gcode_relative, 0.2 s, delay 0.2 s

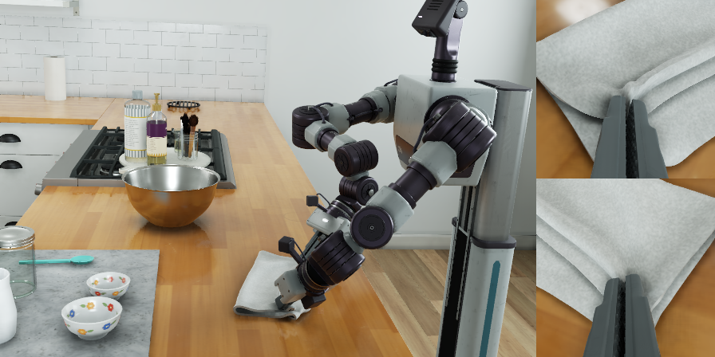R 433 251 920, 61 35 -71, 49 -87 0, 4. L 507 450 920, 33 -62 -71, -88 -47 0, 4. Camera 681 1613 1510, -11 -96 -27, -99 10 5

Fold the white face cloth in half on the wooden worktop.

T1 G91 G1 X-0.5 Y-4.0 Z2.5 A0.1 B-0.1 C0.0 S47.9
T2 G91 G1 X1.1 Y3.5 Z1.7 A-0.2 B-0.1 C0.1 S47.9
